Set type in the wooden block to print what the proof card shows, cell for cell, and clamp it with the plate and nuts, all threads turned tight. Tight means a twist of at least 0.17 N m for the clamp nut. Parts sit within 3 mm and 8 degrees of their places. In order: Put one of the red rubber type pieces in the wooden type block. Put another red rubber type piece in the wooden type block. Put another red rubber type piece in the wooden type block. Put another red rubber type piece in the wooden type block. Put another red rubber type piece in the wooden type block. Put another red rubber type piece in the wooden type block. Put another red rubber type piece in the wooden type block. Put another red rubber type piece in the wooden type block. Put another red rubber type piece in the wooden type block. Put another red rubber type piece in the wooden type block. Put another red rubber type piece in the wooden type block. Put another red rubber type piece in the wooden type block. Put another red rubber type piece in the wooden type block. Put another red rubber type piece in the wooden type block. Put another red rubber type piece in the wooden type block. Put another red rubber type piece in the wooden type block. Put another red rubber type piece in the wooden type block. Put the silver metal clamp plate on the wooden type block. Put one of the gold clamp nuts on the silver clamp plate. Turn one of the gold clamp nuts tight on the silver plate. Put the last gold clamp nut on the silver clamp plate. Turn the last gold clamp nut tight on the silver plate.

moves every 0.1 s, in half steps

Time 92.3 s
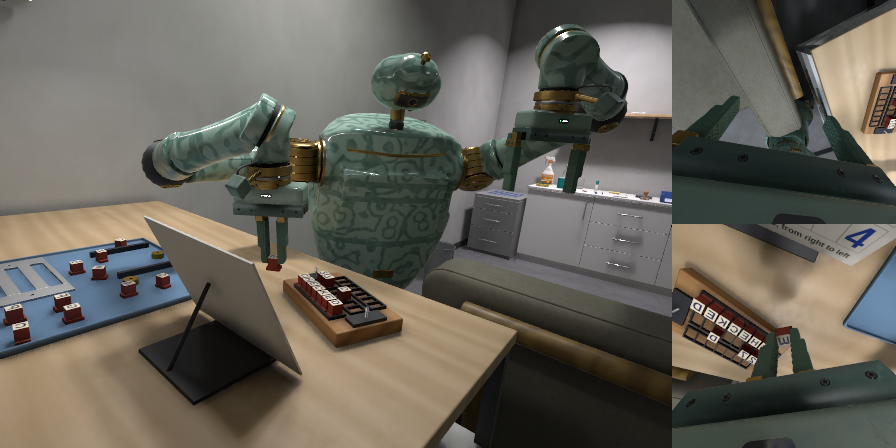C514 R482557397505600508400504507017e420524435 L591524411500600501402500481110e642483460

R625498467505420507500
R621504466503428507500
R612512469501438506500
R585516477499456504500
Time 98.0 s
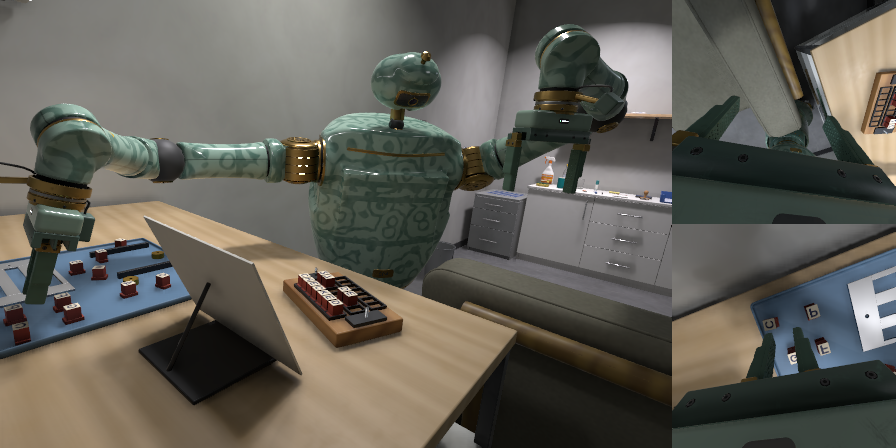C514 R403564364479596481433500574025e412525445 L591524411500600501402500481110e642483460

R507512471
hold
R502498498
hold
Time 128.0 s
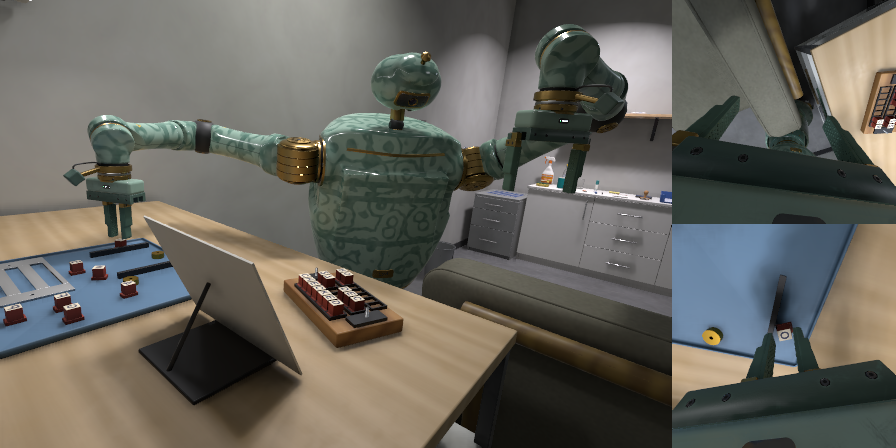C514 R384570453501600500403501522025e408513520 L591524411500600501402500481110e642483460

R500520500
R500510500
hold
hold
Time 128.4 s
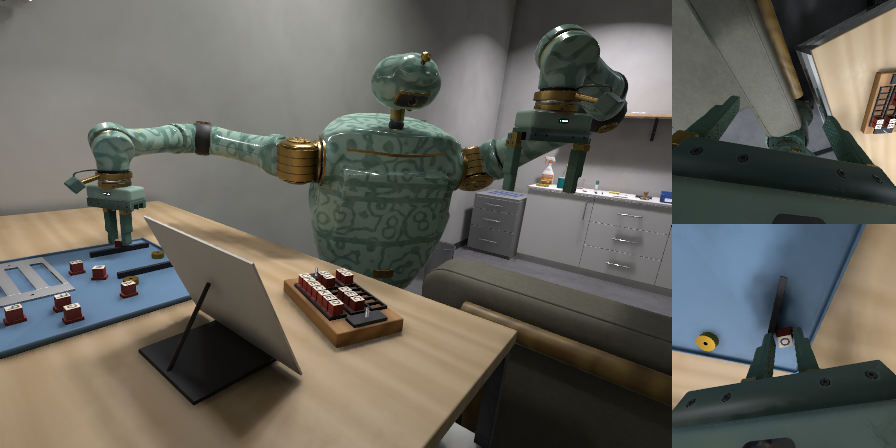C514 R384573453501600500403501522025e408514520 L591524411500600501402500481110e642483460

R500498502500500500488
hold
hold
hold
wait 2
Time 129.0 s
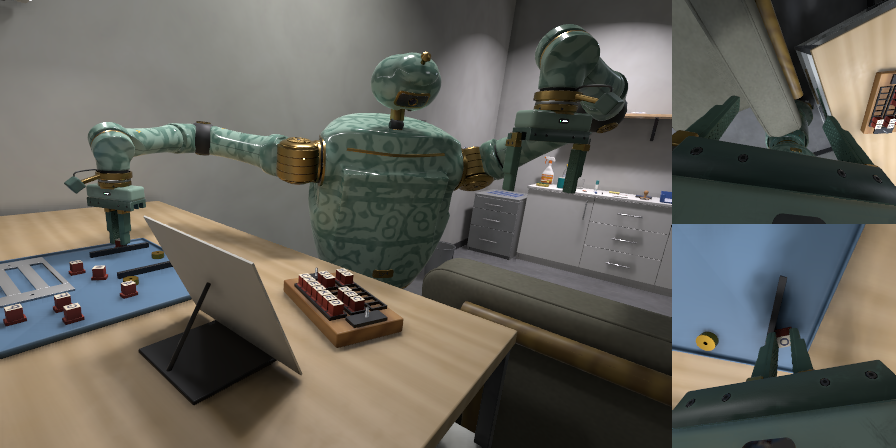C514 R383573453501600500403501522017e408514520 L591524411500600501402500481110e642483460

R500478500
R506456499
R532438489500496500500e502480498
R562434477500490500500e499482492
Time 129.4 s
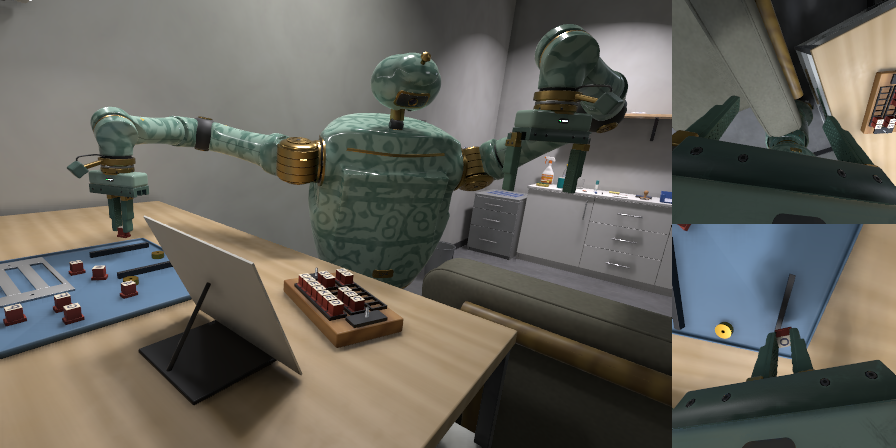C514 R388563451500600500402500520017e408511520 L591524411500600501402500481110e642483460

R592448466502484500500e495486483
R614468459502482500500e488494472
R625486455502480500500e483504457
R627496455502480498500e477512438
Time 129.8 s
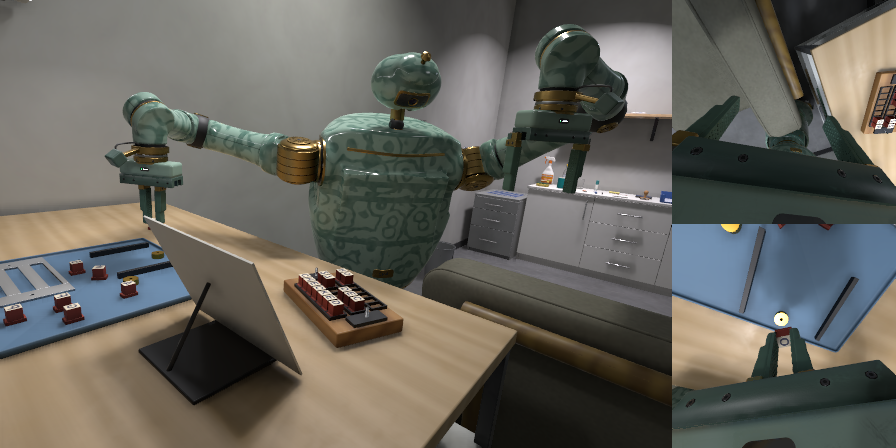C514 R411557443499600502400498507017e406510514 L591524411500600501402500481110e642483460

R629500456504478499500e474514419
R629500456504478501500e476514399
R629500454502478500500e481520379
R631500454502480500500e488530360
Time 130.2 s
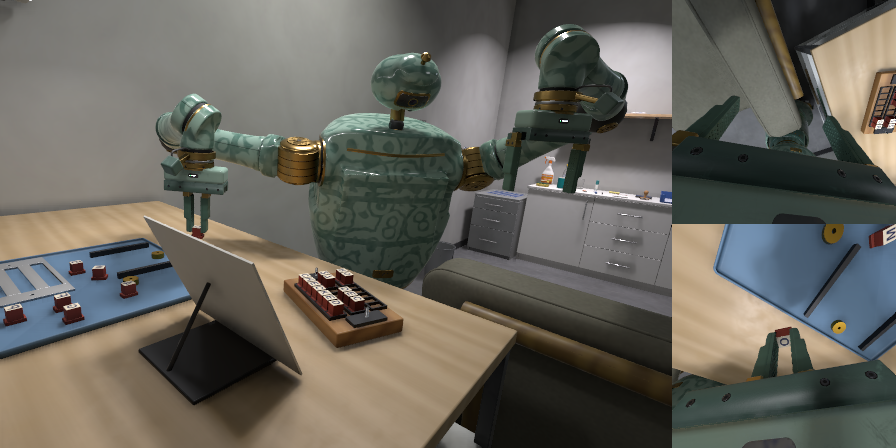C514 R437557433497600505400497491017e401513494 L591524411500600501402500481110e642483460

R629500456502480500500e503540342
R629500456502480500500e523550329
R629500456502478500500
R629500456504478501500
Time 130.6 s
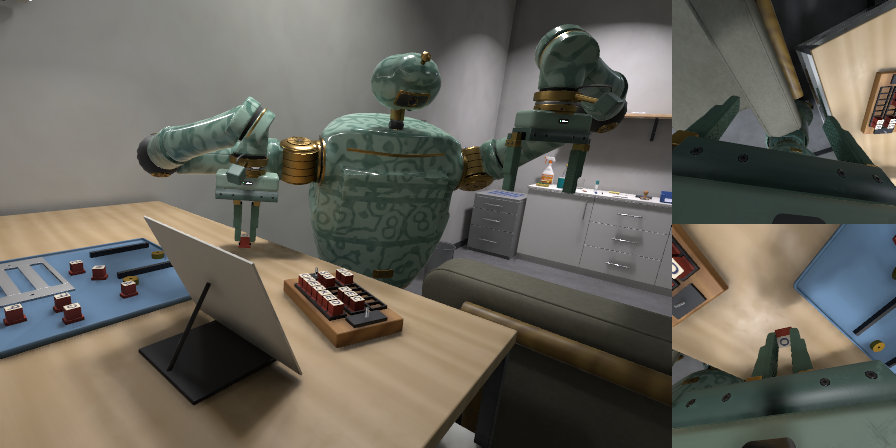C514 R463557423494600506403496476017e405523459 L591524411500600501402500481110e642483460

R629498456504478501500e590524344
R628498458502480502500e598488368
R624498457499480504500e603468389
R622500457500480502500e608470406
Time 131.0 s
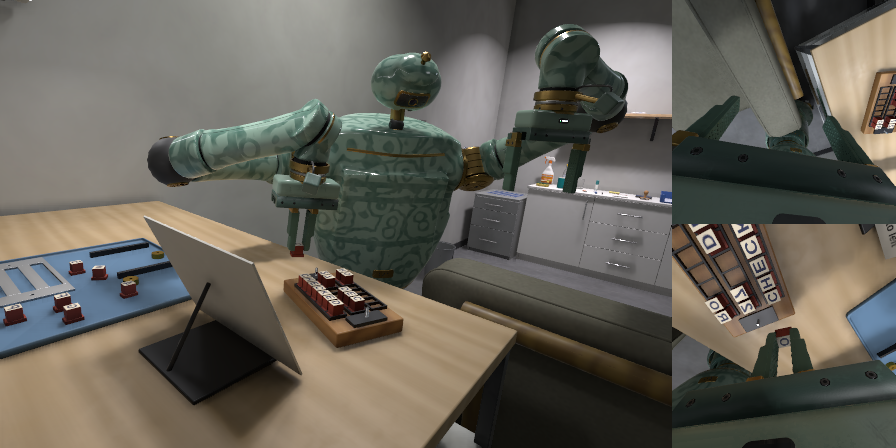C514 R490557414490599507408493462017e425522429 L591524411500600501402500481110e642483460

R620506456500480500500
R611512461500484500500
R586516471500490500500
R558518481500494498500
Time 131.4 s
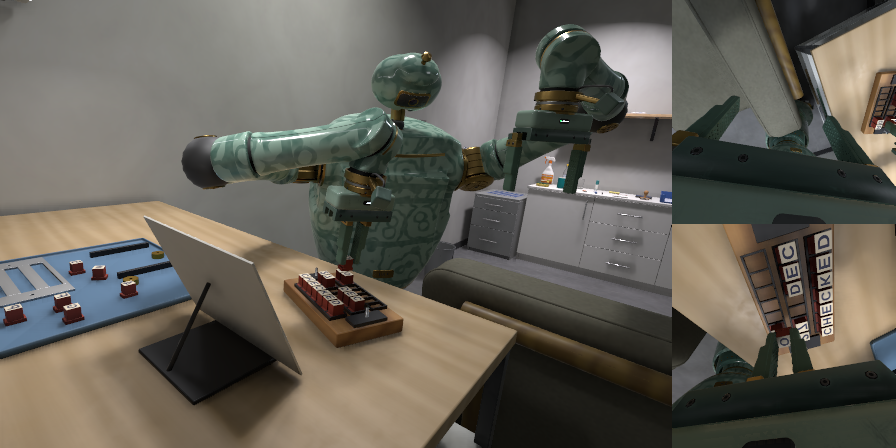C514 R510559406488599507412493453017e447520415 L591524411500600501402500481110e642483460

R528512490
hold
R500500500
hold
hold
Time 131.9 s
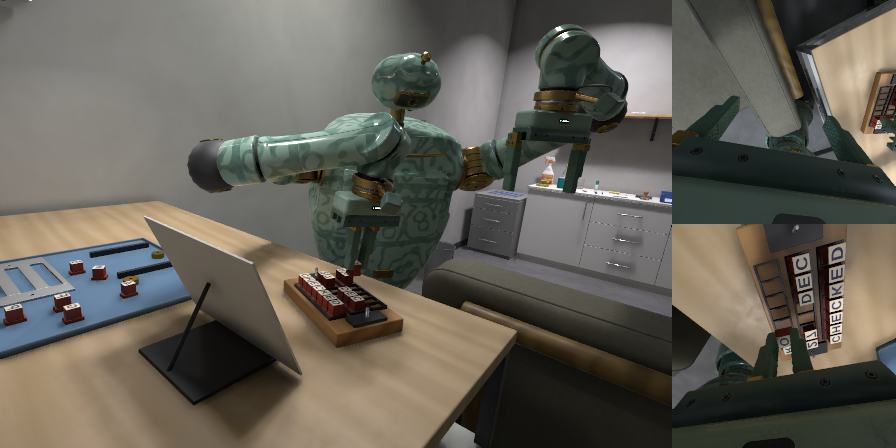C514 R513561405489599507412494452017e450521414 L591524411500600501402500481110e642483460

R500502502502498500500
R498506502506498501500
R498518502
R498526502
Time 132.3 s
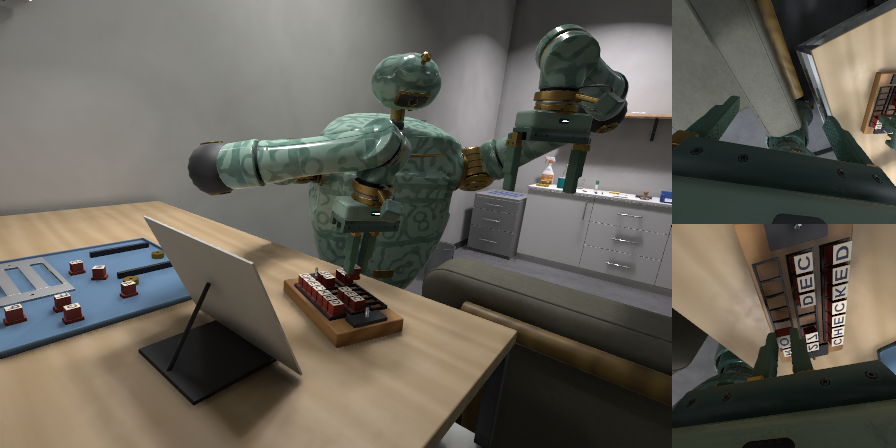C514 R512563405489599510413495451017e450522414 L591524411500600501402500481110e642483460

R500522502
R500512502
R502506500
R504504501498500498500
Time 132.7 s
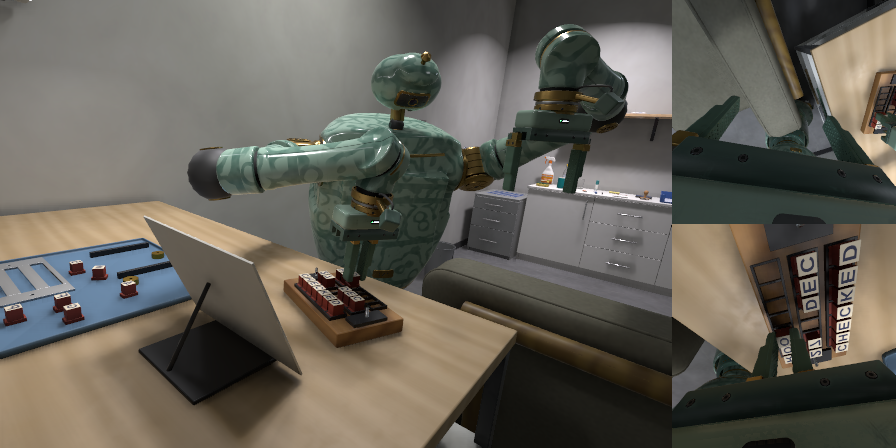C514 R513566405489599509413495451017e450525414 L591524411500600501402500481110e642483460

R502508502494500487500
R498510502488500476500
R498512502491500480500
R498510502
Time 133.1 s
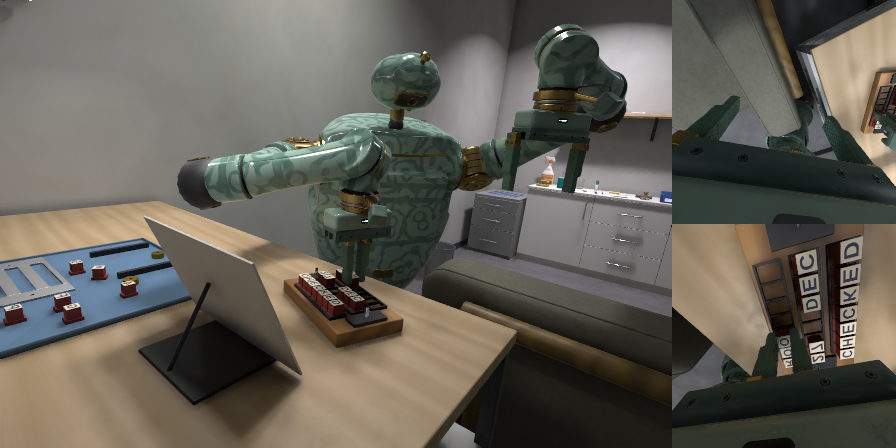C514 R512568406501600503413502451017e444530417 L591524411500600501402500481110e642483460

R500504500
hold
R500500500498500500510
R500500500500500500508
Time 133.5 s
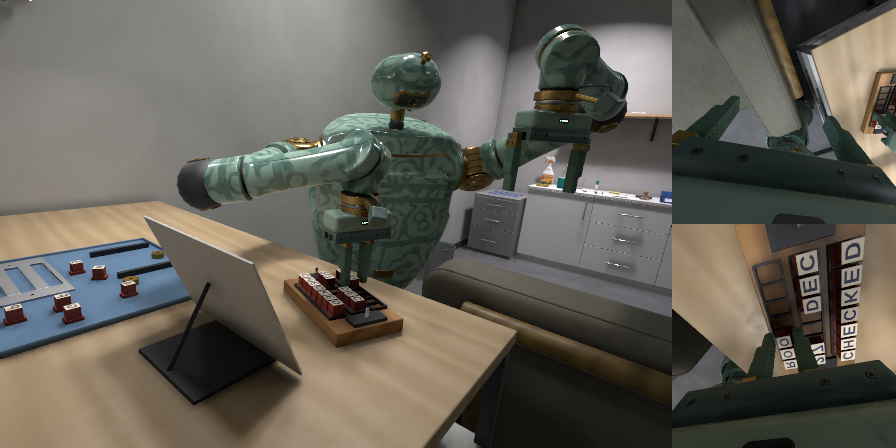C514 R512568405501600503413502451027e444530417 L591524411500600501402500481110e642483460

hold
R500498502
R500494502
R498476502500502500500
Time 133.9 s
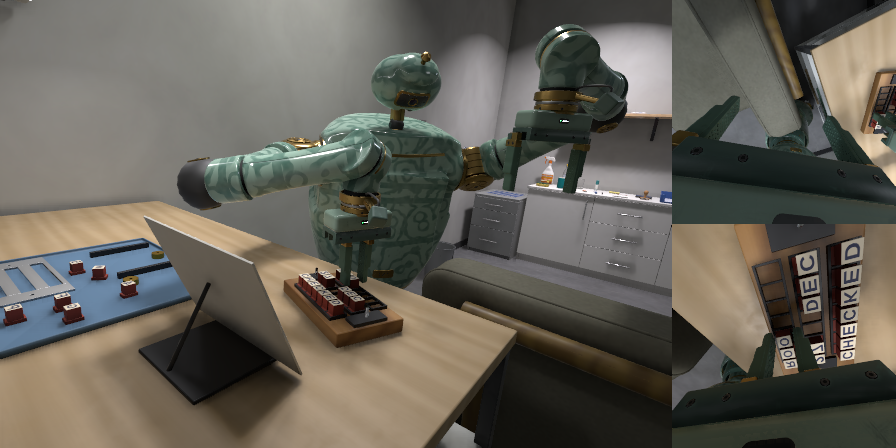C514 R512567405501600504413502451025e444530417 L591524411500600501402500481110e642483460

R488460502500510500500
R451464502498542500500
R412480504498576500500
R388492505500596500500
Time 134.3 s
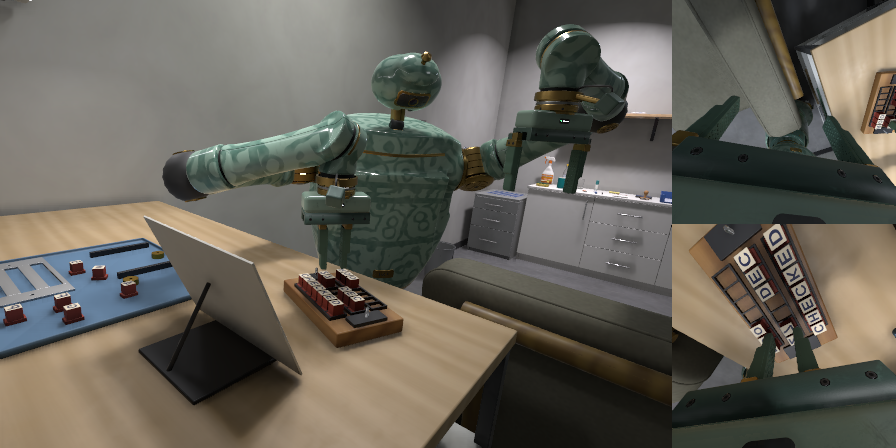C514 R500561406502600502401502487025e435528421 L591524411500600501402500481110e642483460

R384498506500600502500e409518573
R382500506500602502500
R382502506502602502500
R379502507502604502500
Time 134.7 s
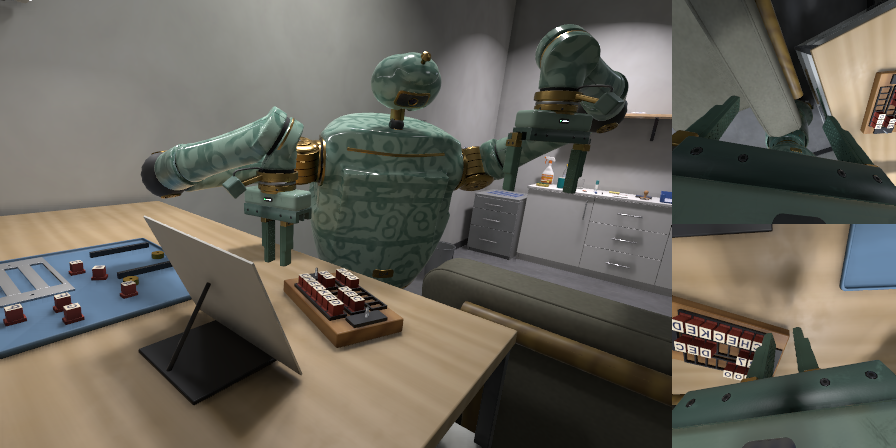C514 R475561407503600501418502557025e417530438 L591524411500600501402500481110e642483460

R379502507502604502500
R379500507502602502500
R379500507501602504500
R379500507501602504500
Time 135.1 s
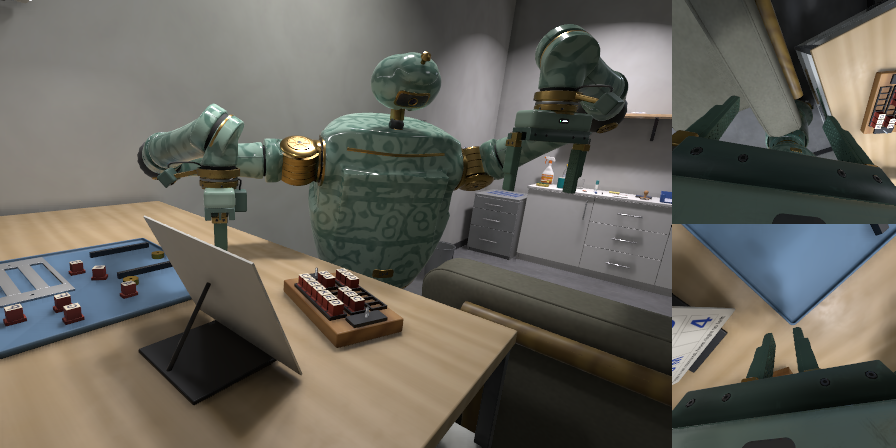C514 R450562409501600500480500598025e405524459 L591524411500600501402500481110e642483460

R379500507502602502500
R381500508502602502500e484460574
R381500508502602502500e490472565
R381500508502602502500
